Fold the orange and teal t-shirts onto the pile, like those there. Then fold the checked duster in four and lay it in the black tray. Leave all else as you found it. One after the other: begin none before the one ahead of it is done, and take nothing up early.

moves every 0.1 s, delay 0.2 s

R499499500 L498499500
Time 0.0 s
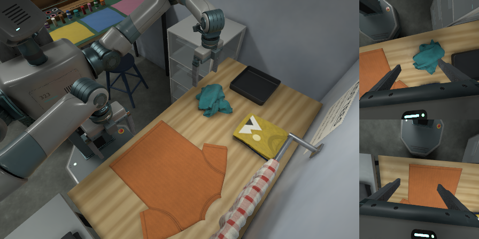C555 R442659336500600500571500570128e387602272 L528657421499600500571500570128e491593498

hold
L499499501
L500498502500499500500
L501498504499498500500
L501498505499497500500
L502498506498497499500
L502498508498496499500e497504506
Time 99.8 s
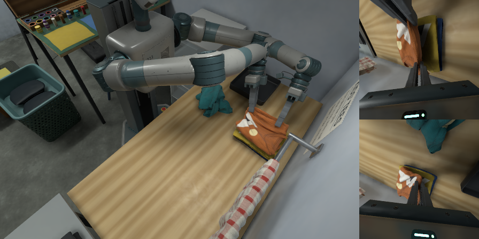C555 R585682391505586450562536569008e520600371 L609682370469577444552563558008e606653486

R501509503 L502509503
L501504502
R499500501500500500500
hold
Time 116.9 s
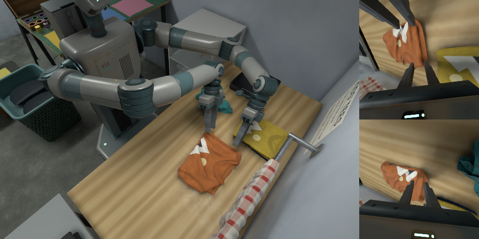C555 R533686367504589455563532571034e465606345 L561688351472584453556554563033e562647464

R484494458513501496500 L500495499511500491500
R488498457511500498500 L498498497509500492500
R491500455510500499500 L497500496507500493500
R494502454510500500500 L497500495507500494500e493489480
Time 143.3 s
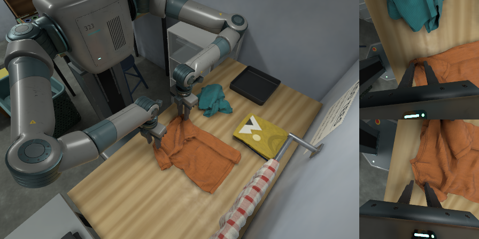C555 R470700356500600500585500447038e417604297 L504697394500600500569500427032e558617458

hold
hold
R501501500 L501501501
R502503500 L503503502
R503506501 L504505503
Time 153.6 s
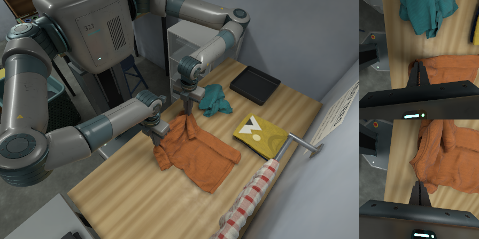C555 R474686351501600499582498443003e414596296 L509683390501600499587499452003e559612459

R504471491499503499500 L510471492498478499490
R504472490499503499500 L510473492498478499500
R506473489499503499500 L510475492499478499500
R507476489499503499500 L510477492498479499500
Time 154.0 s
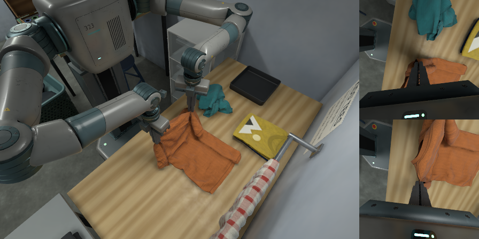C555 R476676348502600498580497440003e412588295 L513673387502600498597498476003e560606458

R507479489499503499500 L509481493499480499500
R507481489499503499500 L509484493498481499500
R507484490499503499500 L508486494499483500500
R507486490499503499500 L508489494499484500500
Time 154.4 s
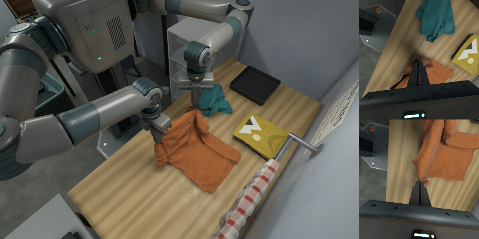C555 R478668344504600497578495437003e410584295 L516666384503600497600497501003e560601458

R507489491499502499500 L508491495499486500500
R507490491499502499500 L507494495499486499500
R507492492 L507495496499488499500
R506493493499502499500 L506496497499489499500
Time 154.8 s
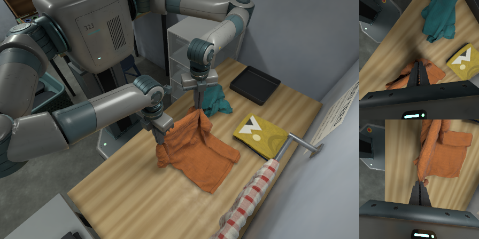C555 R481663340505600496576494435003e409581295 L519662382504600496598497520003e560600457

R504496496 L504497498
hold
R500499500 L500499500500498500500
R499499500 L500500501500499500500
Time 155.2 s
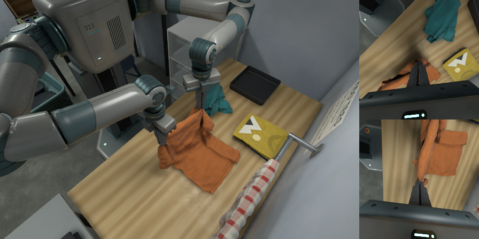C555 R483661338505600495574493433003e409580295 L521661381505600496595496531003e560599457

hold
hold
L499499501
hold
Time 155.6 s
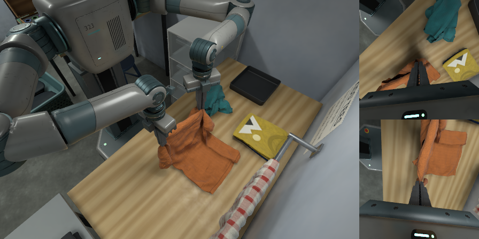C555 R483661338506600495574493433003e409580295 L521661380505600495595496532003e560599457

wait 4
R503489497499500499500 L503489497499496499500
R506479492498500499500 L506479492498492498500
R510469488498500498500e499482503 L509469487496489498500
R511466486497500497500 L510466485496487498500
R512461484497500496500 L511461483495485498500e497476491
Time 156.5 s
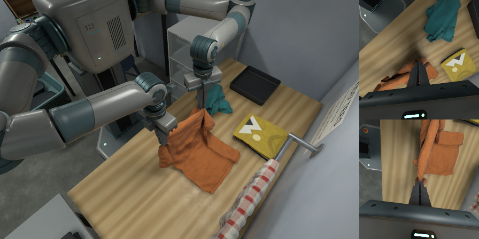C555 R485657336507600494574491433003e409578295 L523657379506600494593496537003e560598456

R513457482496500496500 L512456481495484497500
R515451479496500496500 L514451479494482497500
R515448478496500496500 L515447477493481497500
R516444476495500495500 L516443476493482497500
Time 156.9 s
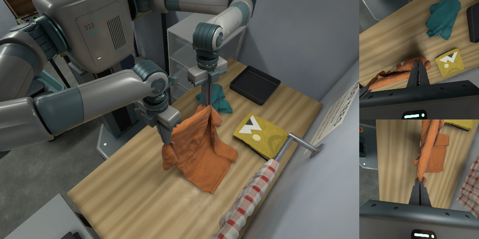C555 R489644330511599490574486434003e407571296 L527644372510599490585496552003e559590454

R516442475495500495500 L516442475494485496500
R515442475495500495500e497475508 L515442475494490495500
R514443475495500495500e498476509 L513443475494493495500e487467484
R513446476495500495500e498478509 L512446477495496495500e487469486
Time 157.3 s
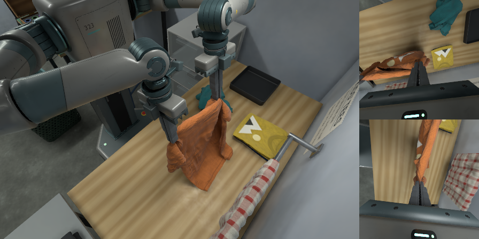C555 R495625321516598486573478435003e406563298 L532625363516598485573498568003e557579449

R511450477496500496500e500482508 L512449479495496496500e487471486
R509455479496500496500e501484507 L511455481496497496500e488476486
R508460481496500496500 L510460482496497497500e488479487
R507464484 L508466485497497497500
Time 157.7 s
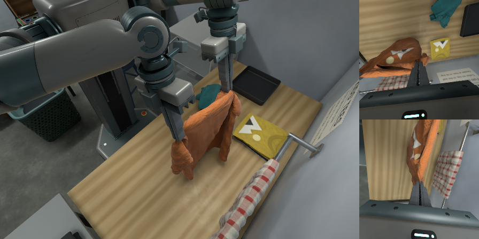C555 R499607313521596481572472436003e404555301 L536607355521596481569499572003e552568444

R506470486497500497500 L506470487497497497500
R504479491 L504479492
hold
hold
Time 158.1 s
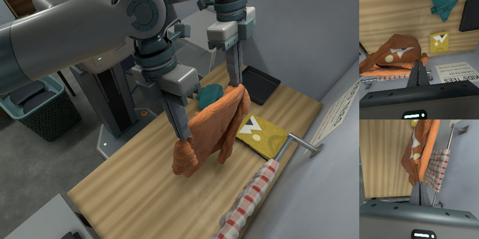C555 R502595307525594478570467437003e404550302 L539595349525594478567500574003e548561440

hold
hold
hold
hold
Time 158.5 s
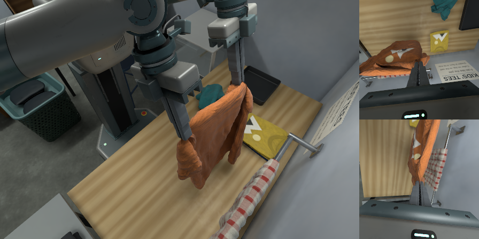C555 R502594306526594477570466438003e404549303 L539594348526594477567500575003e547559439

hold
hold
L500499502
hold
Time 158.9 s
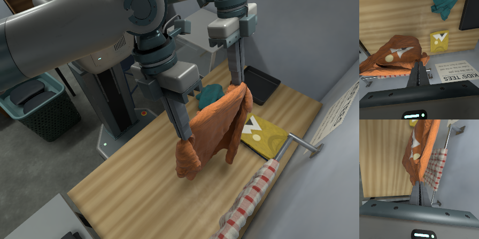C555 R502594306526594477570466438003e404549303 L539594348526594477567500575003e547559439

hold
hold
hold
hold
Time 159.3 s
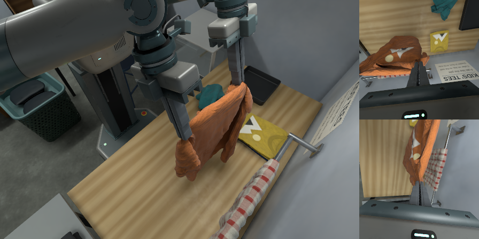C555 R502594306526594477570466438003e404549303 L539594348526594477567500575003e547559439

hold
hold
hold
hold
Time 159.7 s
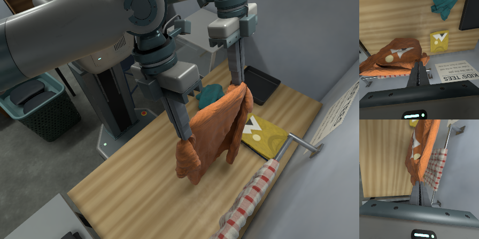C555 R502594306526594477570466438003e404549303 L539594348526594477567500575003e547559439

hold
hold
hold
hold
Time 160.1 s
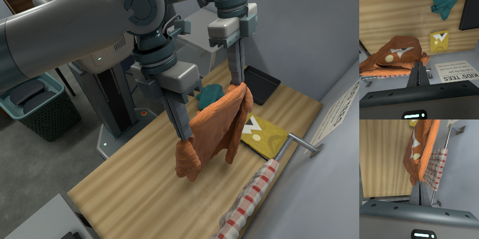C555 R502594306526594477570466438003e404549303 L539594348526594477567500575003e547559439

hold
hold
hold
hold
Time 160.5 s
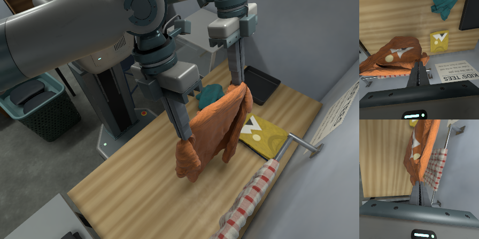C555 R502594306526594477570466438003e404549303 L539594348526594477567500575003e547559439

hold
hold
hold
hold
